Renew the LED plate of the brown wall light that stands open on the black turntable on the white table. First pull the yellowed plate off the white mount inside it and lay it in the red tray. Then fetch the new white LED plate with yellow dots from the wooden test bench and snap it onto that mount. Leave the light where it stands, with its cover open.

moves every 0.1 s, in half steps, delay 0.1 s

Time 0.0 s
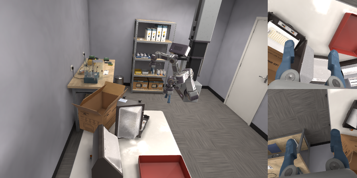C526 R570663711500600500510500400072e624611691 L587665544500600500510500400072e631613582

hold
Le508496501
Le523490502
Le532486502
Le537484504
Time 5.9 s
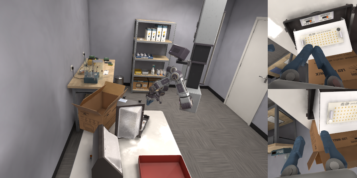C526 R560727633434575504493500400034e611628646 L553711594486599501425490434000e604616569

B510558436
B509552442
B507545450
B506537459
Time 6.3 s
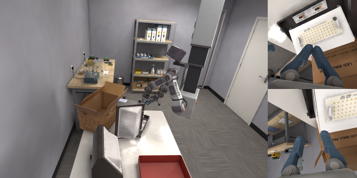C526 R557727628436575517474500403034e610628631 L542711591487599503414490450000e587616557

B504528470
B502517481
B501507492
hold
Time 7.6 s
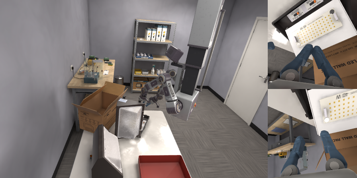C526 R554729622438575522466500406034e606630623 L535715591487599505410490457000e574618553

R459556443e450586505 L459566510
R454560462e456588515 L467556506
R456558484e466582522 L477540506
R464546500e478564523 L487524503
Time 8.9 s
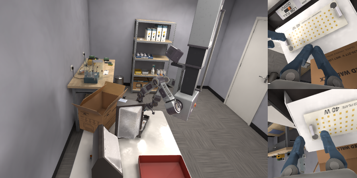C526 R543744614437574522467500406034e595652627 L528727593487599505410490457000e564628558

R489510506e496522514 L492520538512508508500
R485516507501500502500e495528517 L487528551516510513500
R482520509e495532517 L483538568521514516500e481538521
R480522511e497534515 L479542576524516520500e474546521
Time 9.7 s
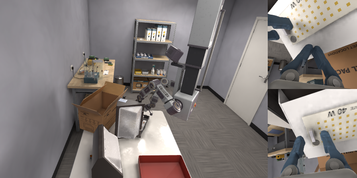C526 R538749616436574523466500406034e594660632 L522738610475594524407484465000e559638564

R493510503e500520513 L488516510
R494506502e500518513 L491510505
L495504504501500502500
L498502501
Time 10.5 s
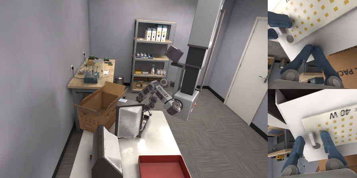C526 R536751617436574523466500406034e594665634 L520741612474593526407483466000e557642566

hold
hold
hold
hold
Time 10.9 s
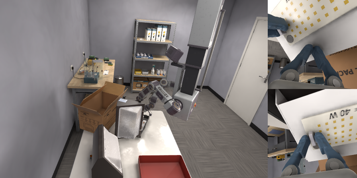C526 R536751616436574523466500406008e594665634 L520741612474593526407483466000e557642566

hold
hold
hold
hold
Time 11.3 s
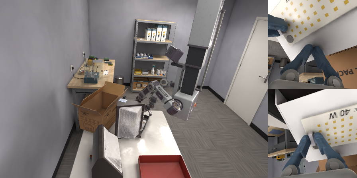C526 R536751616436574523466500406007e594665634 L520741612474593526407483466000e557642566

hold
R503498500 L498502501
R504496499 L497504503
R507494499 L497506503
R509490498 L494506502
R510488497
R513486497
R510486497
R504492499
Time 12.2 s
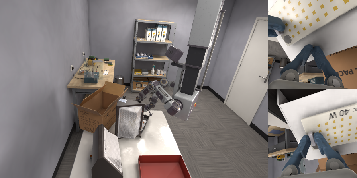C526 R538750616437574523466500406007e594664634 L520741612474593526407483466000e557642566

R509484495 L498502501
R519474492 L503496500
R535454490 L509482498
R551442487499500498500 L515462496
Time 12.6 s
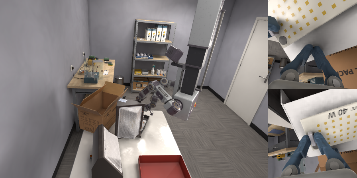C526 R540748615437574524466500406007e594662635 L520741612474593526407483466000e557642566

R564438497497502493500 L515434496
R573442513492506483500 L510412497
R579450537487508474500 L504392499
R585454555482512468500 L503380500
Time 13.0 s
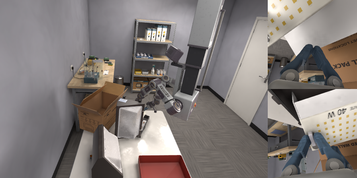C526 R550738615440577523465500406007e597653638 L522731612473593526408483466000e561635563

R590458566481512464500e577454592 L503376497499498498500
R591460568479514461500e588464596 L509376492497496497500
R591462568479514461500e593470587 L522384482495490491500
R590462566479514461500 L533390471492486486500
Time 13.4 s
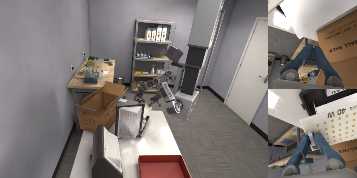C526 R564730625457589518459499409007e609644652 L523711611474593526408484465000e567624556

R590460566479514461500 L545394461488480482500
R590460566479514461500 L552394453486476480500
R588460565480514462500 L557394449485474479500
R582464560481512464500 L558396448485472479500
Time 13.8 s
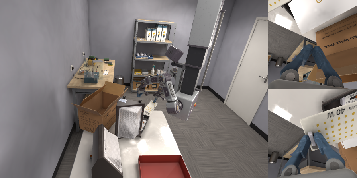C526 R579724637480597510452499412007e625639664 L530693605479596519411489456000e575615547

R566470547485510471500 L559396449484472477500
R548478534488508479500 L559396449484472477500
R527488517 L557398449482474478500e521484460
R512494508 L552406453484476480500e506490467
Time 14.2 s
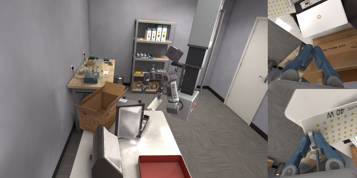C526 R591718645498600502447500415007e637638669 L540675597489599509418496443000e582610538

L545424464489480483500e499496480
L534446475492486486500e498500494
R500500500 L521468485
L509486492496496495500
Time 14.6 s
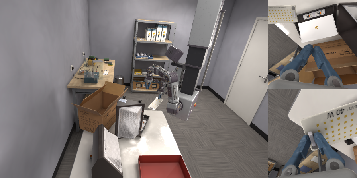C526 R593718646500600501446501416007e638638669 L547661590498600501425499434000e583608533

hold
hold
hold
B499501503
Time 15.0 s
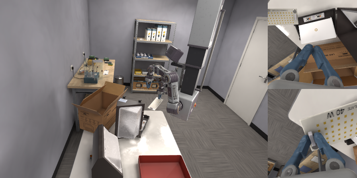C526 R593718646500600501446501416007e638638669 L549659589500600500426500433000e584608534

B495504513
B489510526
B483516540
B477520551
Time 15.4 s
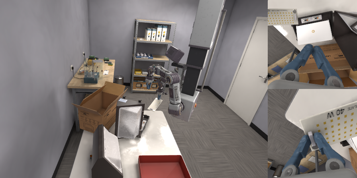C526 R590718640500600501450501413007e635638666 L548659581500600500430500429000e586608529

B473523560
B470525567
B468527572
B467528574
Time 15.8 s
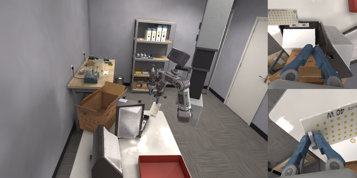C526 R581718615500600501468501405007e621638651 L552659549500600500445500417000e597608507

B468527573
B469525570
B472523563
B476521554
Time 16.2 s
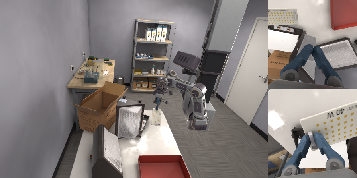C526 R578718585500600501489501401007e609638628 L564659514500600500464500407000e617608482

B481517544
B487512532
B493507518
B498503508
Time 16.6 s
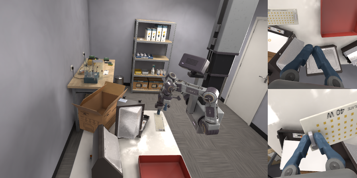C526 R579718568500600501501501400007e604638613 L573659496500600500476500403000e632608470

R498498501497500500500 B502505510
B504513522
B506521537
B507528549
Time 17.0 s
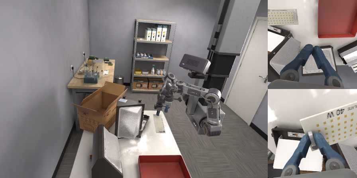C526 R576718560500600500506500400007e600638608 L574659488500600500481500402000e635608466

B508534559
B509539567
B510541572
B510542574
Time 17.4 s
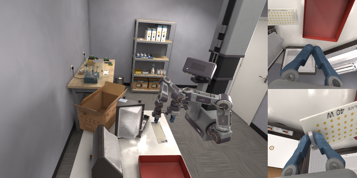C526 R567718528500600500525500403007e583638582 L579659457500600500499500400000e642608448

B510542573
B509540570
B509536565
B508531557
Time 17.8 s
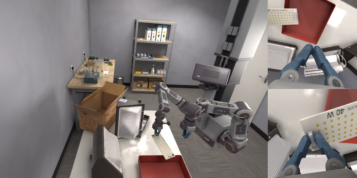C526 R565718489500600500545500411007e569638545 L592659422500600500521500402000e656608427

B507526546
B505519534
B503512521
hold
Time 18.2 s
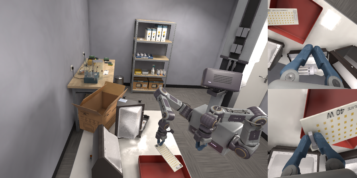C526 R568718467500600500556500417007e564638519 L603659404500600500533500406000e667608416

hold
hold
hold
hold
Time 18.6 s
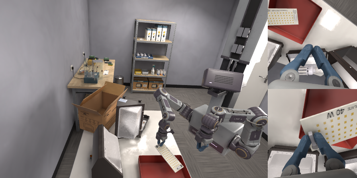C526 R568718467500600500557500418007e564638517 L604659404500600500534500406000e668608415

hold
hold
R500504497499504498500
R502510493499508498500
R504522486497518500500
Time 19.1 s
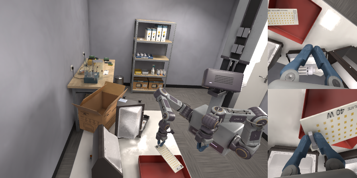C526 R568718466500600500556500417007e564638517 L604659404500600500534500406000e668608415

R505534478496526498500
R507546471496534498500
R508554465495540497500
R511558463495542497500
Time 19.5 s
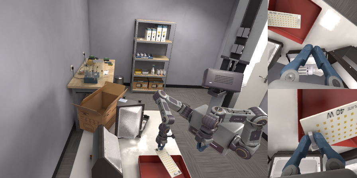C526 R569725462500600499542499409007e562641513 L604659404500600500534500406000e668608415

R511562463493544498500
R509568467493540498500
R507576471494534499500
R506590479496524498500
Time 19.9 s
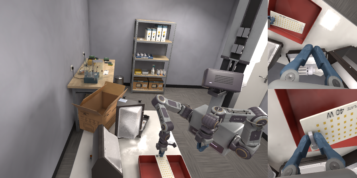C526 R571736456501600496518496402007e560647505 L604659404500600500534500406000e668608415

R504602486496516498500e487572464
R502612493e489582468
R500616497e491584473
R500612500e497584474
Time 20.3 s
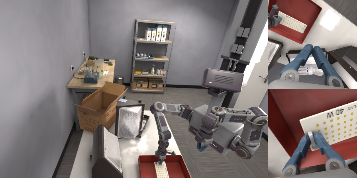C526 R571753454502600495509495401007e558658499 L604659404500600500534500406000e668608415

R501604502498500501500
R500588503
R500570500
R500548500
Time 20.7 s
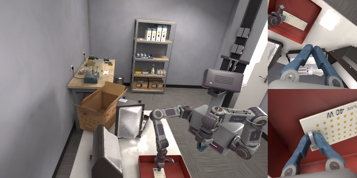C526 R572771454502600495509495400007e558671494 L604659404500600500534500406000e668609415

R500532500
R500520500
R500512500
hold
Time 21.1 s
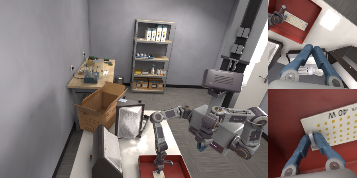C526 R572776454501600495509494401007e558676493 L604659404500600500534500406000e668609415

hold
hold
R498500501501500502523
hold
hold
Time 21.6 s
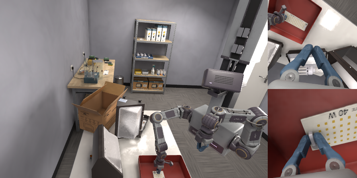C526 R572777454501600495509494401008e558677492 L604659404500600500534500406000e668609415

R500500500
hold
hold
hold
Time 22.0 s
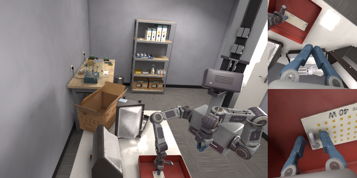C526 R571777454501600495509495401030e558677492 L604659404500600500534500406000e668609415

R500494500
R500484500500500500504
R500464500
R500442500
R499416498
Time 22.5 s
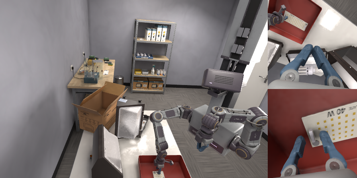C526 R572773454501600495509495401033e558675493 L604659404500600500534500406000e668609415

R500396500
R498382501502498499500
R498376504502494499500e503418539
R496380511503486500500
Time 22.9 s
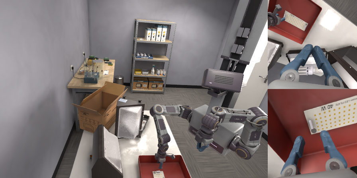C526 R571756454501600494509494401034e557663497 L604659404500600500534500406000e668609415

R495388519503478500500
R493402526504468502500
R491410533506460501500
R489418537506456501500
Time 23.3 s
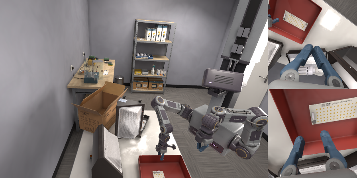C526 R570737457500600495523495403034e559650504 L604659404500600500534500406000e669608415

R489422537506454501500
R490428536506456501500
R491436533506460501500
R493452526506470501500
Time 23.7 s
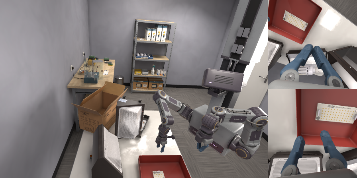C526 R569724464500600498547498412034e562641513 L604659404500600500534500406000e669608415

R494466518503480500500e508488519
R496482508503488500500
hold
hold
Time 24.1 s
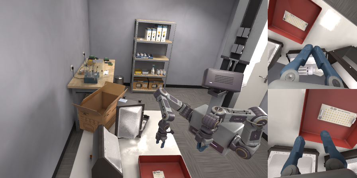C526 R568718466500600500557500418034e564638517 L604659404500600500534500406000e668608415

hold
B500499500
B497496500
B492490501
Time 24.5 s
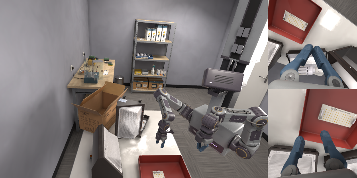C526 R567718467500600500558500418034e564638517 L604659404500600500534500406000e668608415

B487482502
B482475502
R500498503 B477469503
B473463504
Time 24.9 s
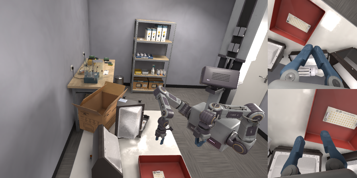C526 R568718477500600500558500419034e564638525 L604659414500600500534500406000e669608424

B469457504
B466453505
B463449505
B461447505
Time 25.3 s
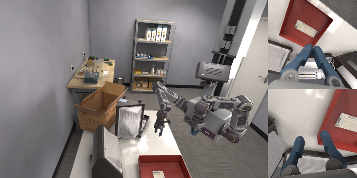C526 R568718499500600500559500419034e564638547 L606659437500600500536500407000e670608446

B460445506
B460444506
B460444506
B461446505
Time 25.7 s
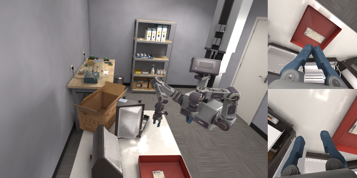C526 R568718528500600500561500420034e563638575 L607659467500600500537500407000e671608476

B462448505
B464451505
B467455505
B471460504
